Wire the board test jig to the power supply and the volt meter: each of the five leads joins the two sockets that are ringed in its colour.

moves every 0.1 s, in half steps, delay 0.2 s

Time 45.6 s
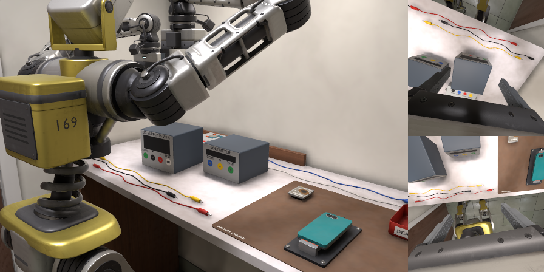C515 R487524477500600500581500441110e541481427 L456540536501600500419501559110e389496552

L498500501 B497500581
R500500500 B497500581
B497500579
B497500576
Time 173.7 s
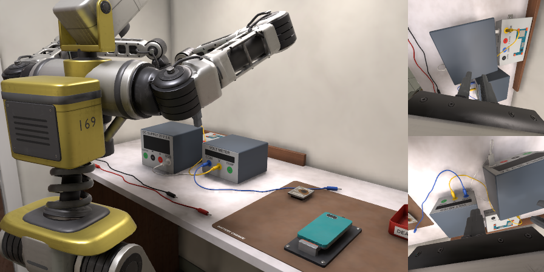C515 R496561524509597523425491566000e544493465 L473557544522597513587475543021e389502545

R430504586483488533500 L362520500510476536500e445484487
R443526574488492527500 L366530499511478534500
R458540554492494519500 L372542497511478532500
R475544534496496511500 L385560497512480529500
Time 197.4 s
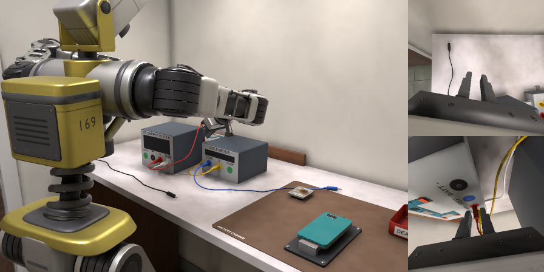C515 R501590584452569554425500434020e533543483 L427570567475587543586500551020e371508545

R518488481
R528474474503500500500
R529458468
R538444458496500495500
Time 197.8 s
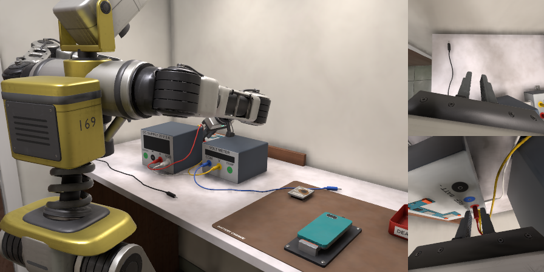C515 R503589582453570554425500434020e536542481 L427570567475587543586500551020e371508545

R553436444489498483500
R568440431484492469500
R579452419476488455500e533424465
R590468414472486451500e525426466
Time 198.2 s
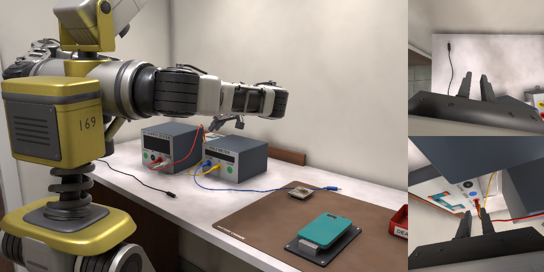C515 R512578572456573552425502434020e546534472 L427570567475587543586500551020e371508545

R595482410472482451500
R598492408475478454500
R598496408477476457500
R598500408480474460500
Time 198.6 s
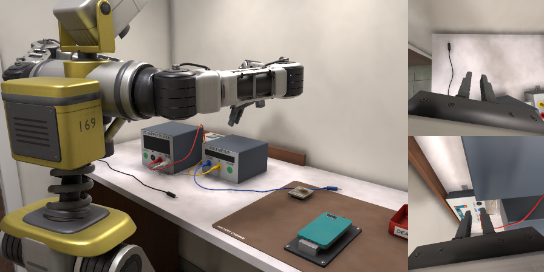C515 R531570554481592534435514425020e552520464 L427570567475587543586500551020e371509545

R596500409481472462500
R596500409480472465500
R595504410480472465500
R596508412479474463500e515494438
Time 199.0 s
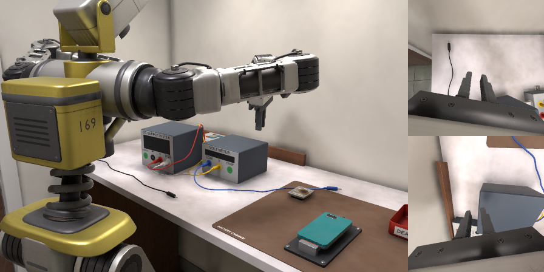C515 R552569534506598519456519412020e558516452 L427570567475587543586500551020e371509545

R596514412478474461500e512496440
R594522413477476457500
R591534415476480453500
R584546426475482451500
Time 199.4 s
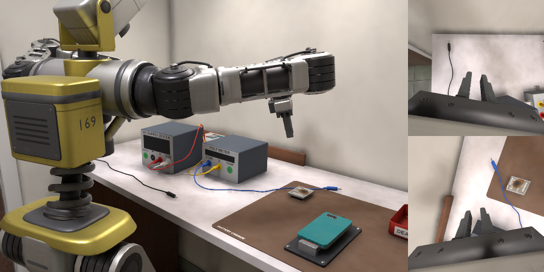C515 R573571514530595508480514403020e561515438 L427570567475587543586500551020e371508545

R573560437474486449500
R558566451478490451500
R540564464484494462500
R526556478489496476500
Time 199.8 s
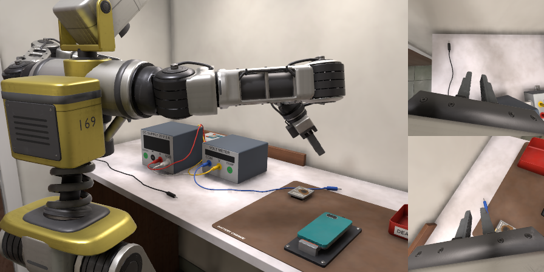C515 R592581497562578497497499400020e562519429 L427570567475587543586500551020e371508545

R514546489
R505532496
hold
hold
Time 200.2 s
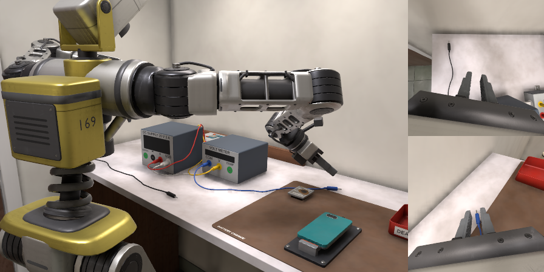C515 R598594492576564493499491400020e562525432 L427570567475587543586500551020e371508545

hold
R500500500
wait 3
R499516498500498500500
R499532498500496497500
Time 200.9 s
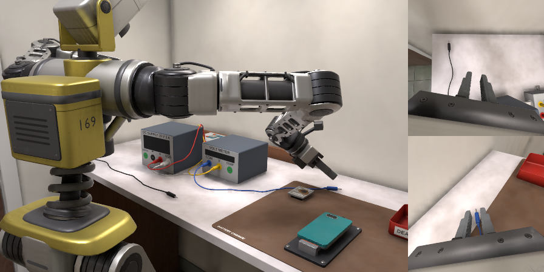C515 R598595492576564493499491400020e562525432 L427570567475587543586500551020e371508545

R500538500500496497500e498510511
R500536500500496500500e498508511
R500528500e499506508
R500520500e499506508
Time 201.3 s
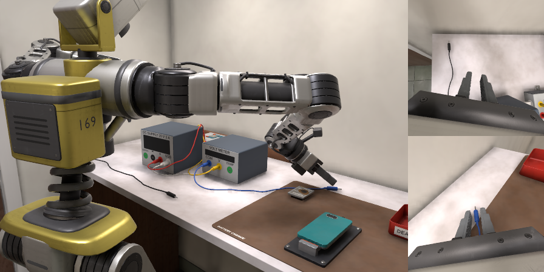C515 R598601491577563495501491400020e562527434 L427570567475587543586500551020e371508545

R498510501
R500504500
hold
R500504500500500500480
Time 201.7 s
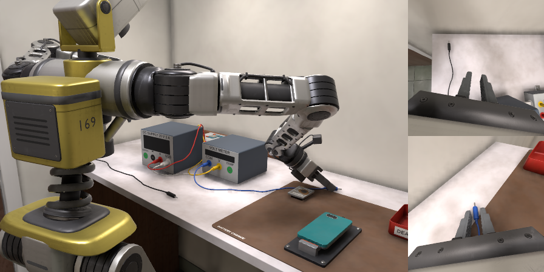C515 R598605491577563496502491400020e562528436 L427570567475587543586500551020e371508545

hold
hold
hold
hold
hold
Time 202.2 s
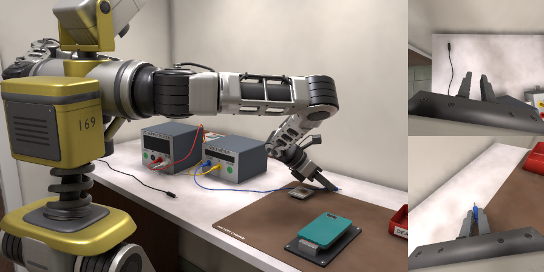C515 R598605491578563495502491400011e562528436 L427570567475587543586500551020e371508545

R494478502
R485450504498498501500
R468424501498500504500
R450414503498502511500
R431412505505502526500
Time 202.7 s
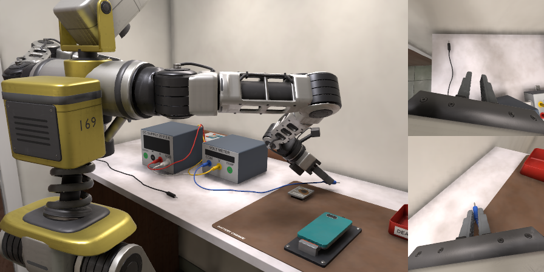C515 R596598492577564496503490400011e562526434 L427570567475587543586500551020e371508545

R419416506510502540500
R408424512512500549500
R399434519513500553500
R392440527515502556500e498476494
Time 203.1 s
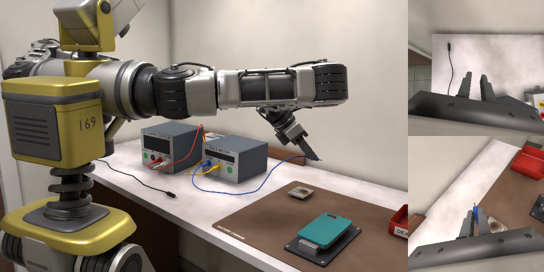C515 R580579493561579499503496400011e563520426 L427570567475587543586500551020e371508545

R386446532518506559500e498478501
R380452537519510564500e499486508
R378456541517512565500e500492513
R379460542513518563500e498488524
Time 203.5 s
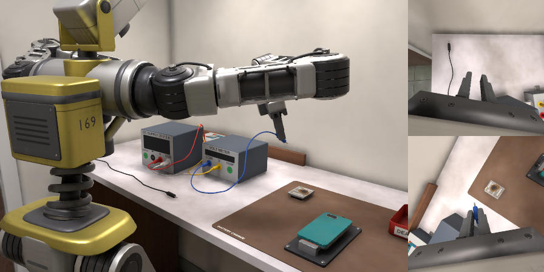C515 R556566499523597509500510400011e562515424 L427570567475587543586500551020e371508545

R378462545508526560500
R380464547504532558500
R380468551498536557500
R388476561498540554500
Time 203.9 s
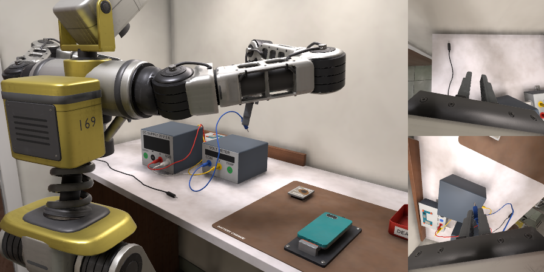C515 R530558508481597518478513403011e562513429 L427570567475587543586500551020e371508545

R403482567499540548500
R441490545500526533500e495498529
Re497496510
R498500504
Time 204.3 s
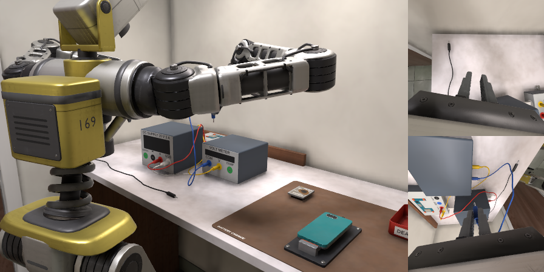C515 R508553520453585526451499413011e561513439 L427570567475587543586500551020e371508545

hold
hold
R500500500
hold
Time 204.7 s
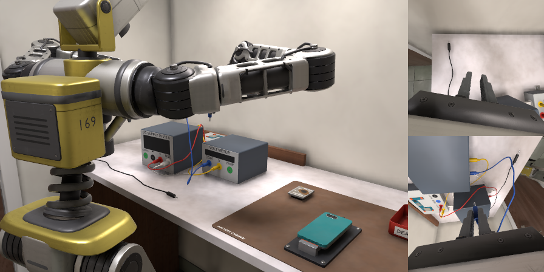C515 R507553521451583527449498414011e561513440 L427570567475587543586500551020e371508545

hold
hold
hold
R499504531500506500500
R497508565499512498500
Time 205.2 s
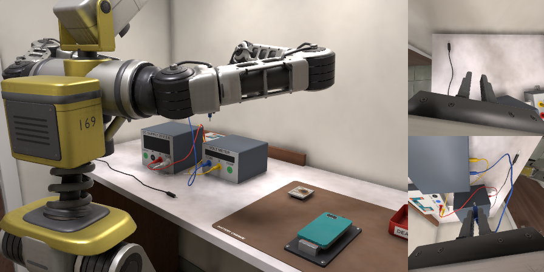C515 R507553521451583527449498414011e561513440 L427570567475587543586500551020e371508545

R501516590499518498500
R508522602502526499500
R520532605502530499500
R529540604502530499500
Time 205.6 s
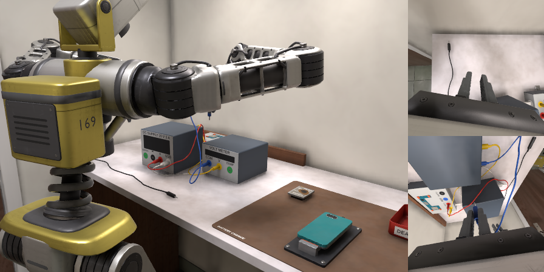C515 R507555536455584531440498420011e558512450 L427570567475587543586500551020e371508545

R525550602501528502500e467516565
R514556597503524500500e461520568
R502560589503516500500e457530566
R494562578
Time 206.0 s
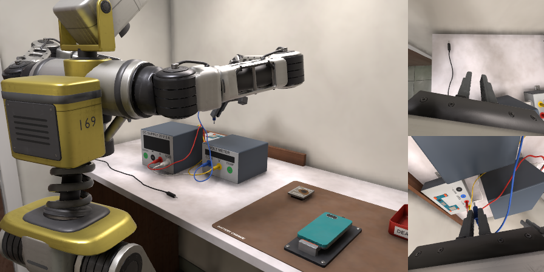C515 R512565559462583540425497434011e551515465 L427570567475587543586500551020e371508545

R489558561
R486552544502502499500
R489544526
R494538512
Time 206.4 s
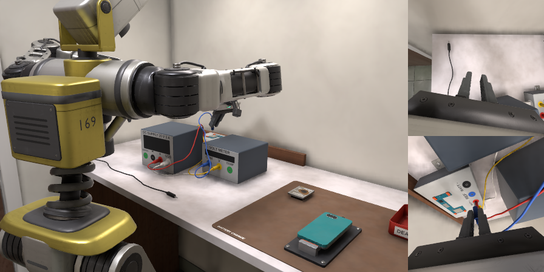C515 R510577574464583542422498438011e541523479 L427570567475587543586500551020e371508545

R498522504
hold
hold
hold
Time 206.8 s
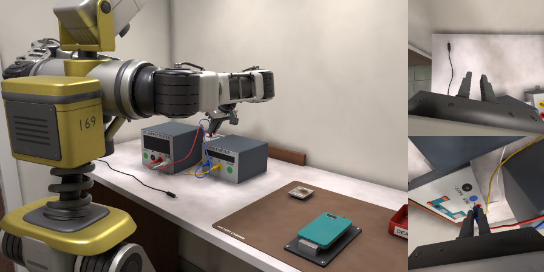C515 R509584576464583543421498438011e538527482 L427570567475587543586500551020e371508545

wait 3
R500510500
R501520502498500501500
R500520503
R498512501
R499510498
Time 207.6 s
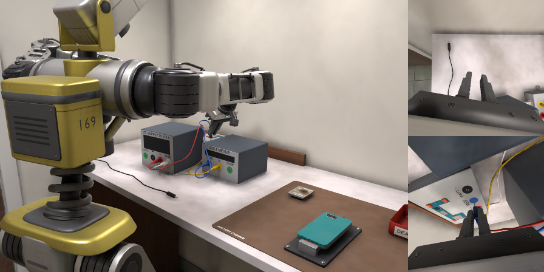C515 R509586576464583543421498438011e537528482 L427570567475587543586500551020e371508545

R502510499
R500514500
R500520500
R499524498
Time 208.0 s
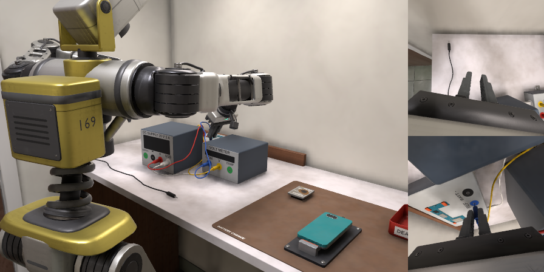C515 R509588577464583543421498438011e537530483 L427570567475587543586500551020e371508545

R499526498
R499532498
R499536498
R499536498
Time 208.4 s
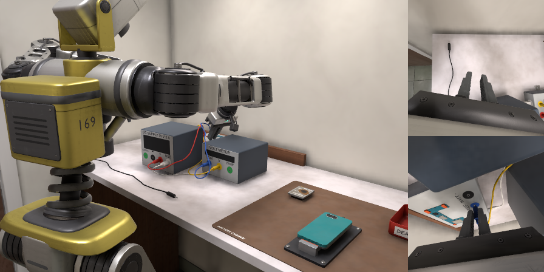C515 R509589577464582544421498438010e537531483 L427570567475587543586500551020e371508545

hold
R499522498
R499514498
R499506498
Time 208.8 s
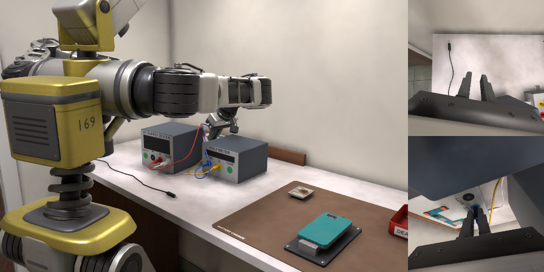C515 R509591577463582544421498438010e536532483 L427570567475587543586500551020e371508545

R499500498
hold
hold
R499500498500500500510
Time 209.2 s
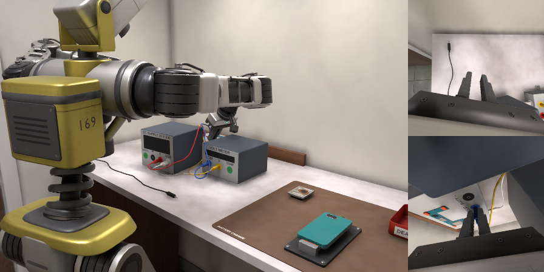C515 R509591577464583543421498438010e537531483 L427570567475587543586500551020e371508545

hold
hold
hold
R503498498
R512492489
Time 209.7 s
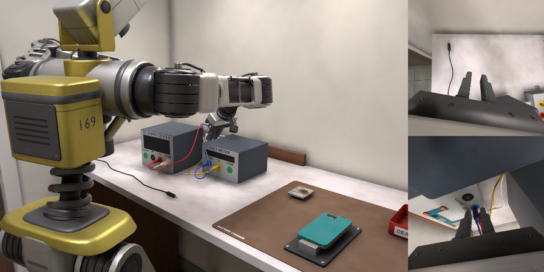C515 R509591577464583543421498438020e537531483 L427570567475587543586500551020e371508545

R520486477
R522468473
R522448473
R520426467
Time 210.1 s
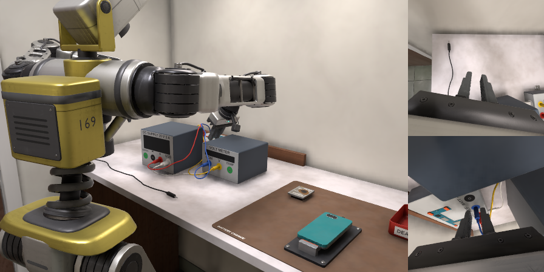C515 R511589574464583543421498438020e540530480 L427570567475587543586500551020e371508545

R521412459
R519402453e533444455
R514404449e529446453
R509414453e523458455
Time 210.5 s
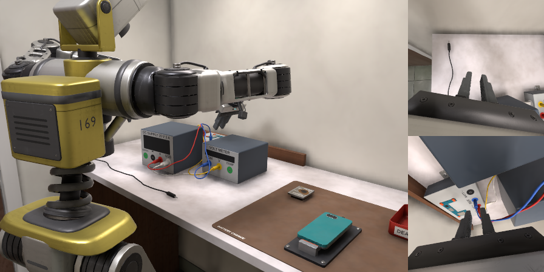C515 R516574567464583543421498438020e547522472 L427570567475587543586500551020e371508545

R506424458e516466462
R502438466e511472472
R502452473
R502476486
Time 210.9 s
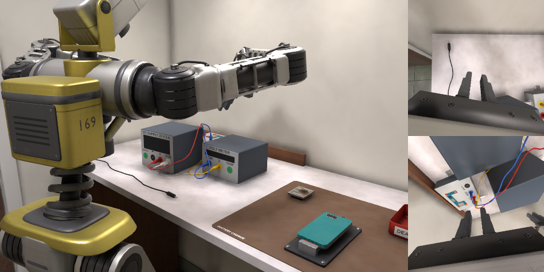C515 R518555556464583543421498438020e553512462 L427570567475587543586500551020e371508545

R500494497
R498500501
hold
R500500500 B500500501
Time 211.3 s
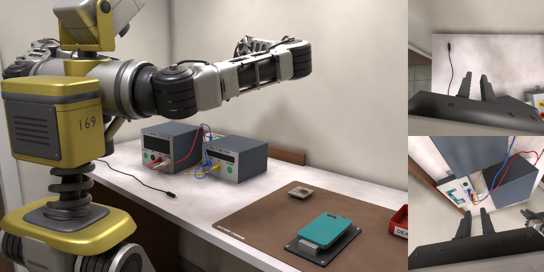C515 R518548553464583543421498438020e554509459 L427570567475587543586500551020e371508545

B499500509
B496500525
L497500500 B494500543
R496500501 L496500498500498500500 B493500556
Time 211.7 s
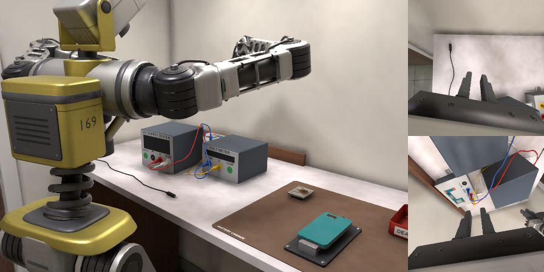C515 R516548554463583542423498437020e553509460 L425570567474587542585500552020e370508544

R497500502 L497500499 B492499562
B491499564
B492500559
B493500549
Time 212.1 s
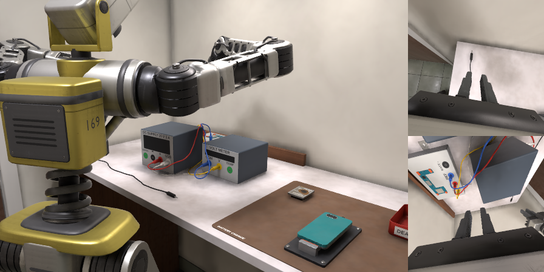C515 R494548564457583535435498424020e547509476 L402570560467587537574500567020e353508530

B495500535
L503500501 B498500517
R504500499 L503500501
hold
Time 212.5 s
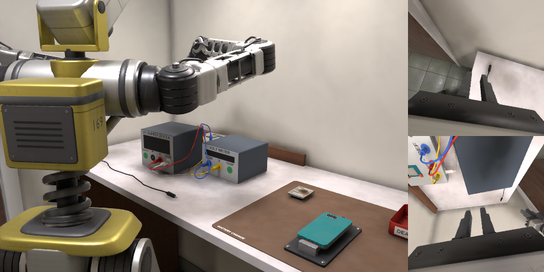C515 R475548568452583529445498416020e539509490 L384570552462587532565500576020e338508514

L502500499
hold
hold
hold
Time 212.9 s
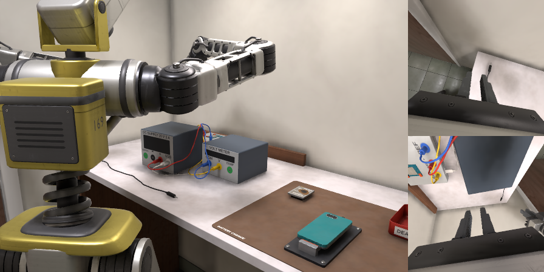C515 R476548568452583529445498416020e539509491 L385570553462587532565500576020e338508514

R492514484489494491479 L501516516
R487530468475486483500 L501532535500502500500
R483538462465480478500 L503548552500506500500
R485538456459478474500 L504558562500508500500
R486534458460478476500 L505562564500508500500
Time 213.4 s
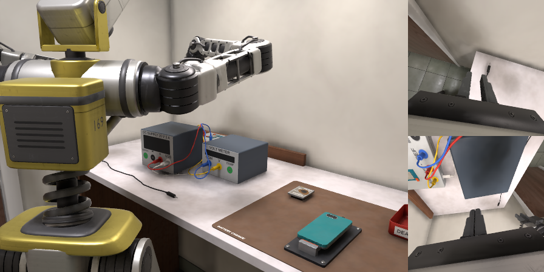C515 R474551565456588519449494414000e536508493 L385573556462587532565500576020e340510515

R488532466465480478500 L503562558502506499500
R492532475475486483500 L502560544502506499500
R494526481484492491500 L502554531
R497516491492496496500 L502542518
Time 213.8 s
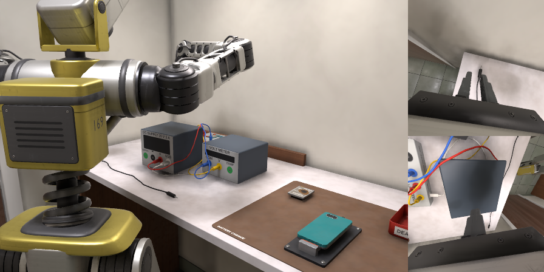C515 R471559556472595487461476411000e524508502 L386587569464587534569500572020e345517519

R499506498 L503532508
L501518502
hold
L500500500
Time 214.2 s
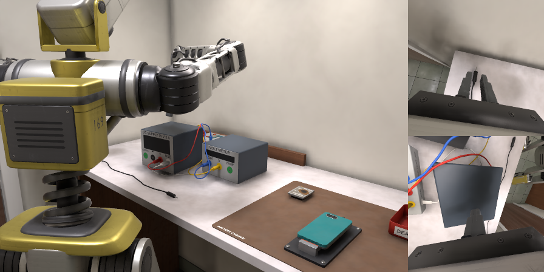C515 R470563554477595479463471411000e521509504 L386596574464587535570500571020e348523521

hold
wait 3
L501514502500496500500e508502504
L501528504500492500500e517508507
L503534501500492500500
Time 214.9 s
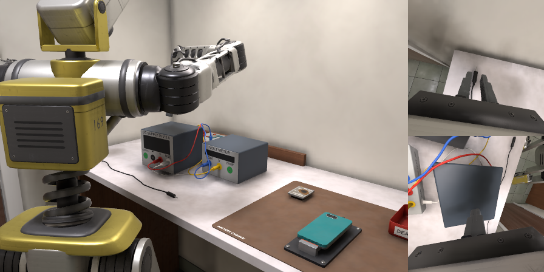C515 R470563554477595479463472411000e521509504 L386597574464587535570500571020e348523521

L500532500500492500500
L500526500
L500520500
hold
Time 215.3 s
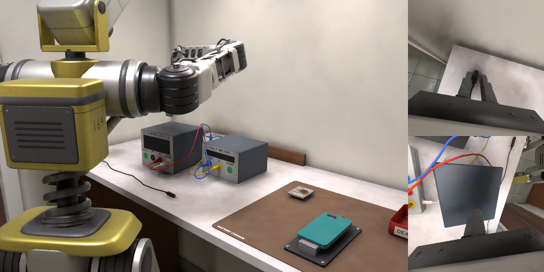C515 R470563554477595479463472411000e521509504 L386605574462587533566500576020e351526522

hold
L500502500500500500479
hold
hold
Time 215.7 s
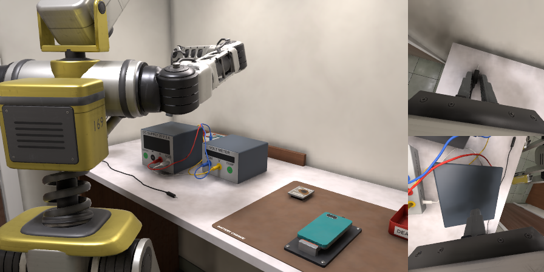C515 R470563554477595479463472411000e521509504 L386606575462587533566500576020e352527522

hold
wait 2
R500508500 L513482489497506499500
R500516500 L532462475495514497500
R499524498 L559456455490532497500
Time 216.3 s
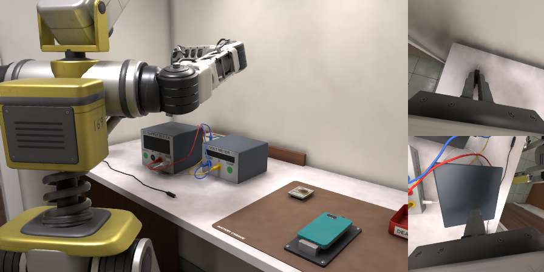C515 R470563554477595479463472411000e521509504 L387606574462587533566500575010e352527522

R499528498 L581464439488552496500
R500530500 L590474434487564494500
R500526500 L589482432489570493500e504480501
R500522500 L588486434494572494500
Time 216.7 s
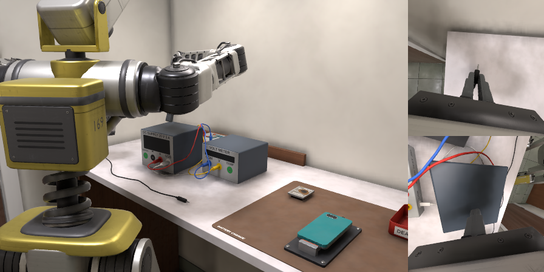C515 R470568554477595479463472411000e521512504 L401597563475590536585502552010e351522522

R500520500 L586490435497572492500
R499522498 L586492437502572493500
R496532495 L587494439504572494500
R496534495 L589496438507568496500e529498509
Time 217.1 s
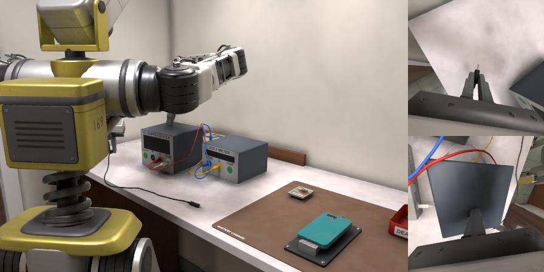C515 R470572554477595479463472411000e521514505 L420594549501592540600499500010e352519522

L589498438511564494500e544498511
L581502445511552496500e546502512
L570506457509538497500e550506511
L554514473506524498500
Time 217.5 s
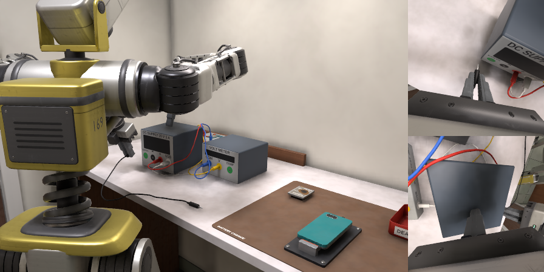C515 R470572554478595480463473411000e522514504 L440593535524588540587498451010e359519524

L537518490504512499500
L518512498
hold
L501502504498500501500
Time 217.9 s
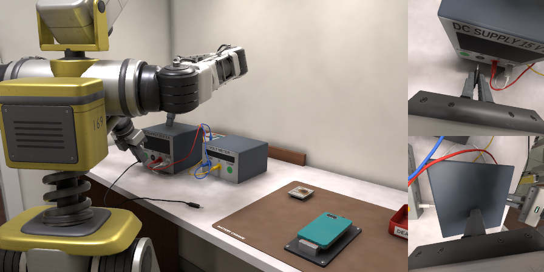C515 R470572554478595480463473411000e521513505 L450596529531586540579500438010e368521526

L499502504
hold
L499500503500500500500
hold
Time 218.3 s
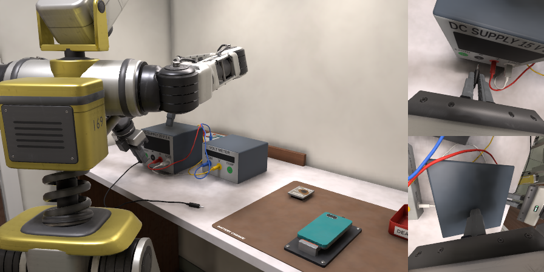C515 R470572554478595480463473411000e521513505 L450596529531587539579500438010e369522526

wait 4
L499502504
L500502506
hold
hold
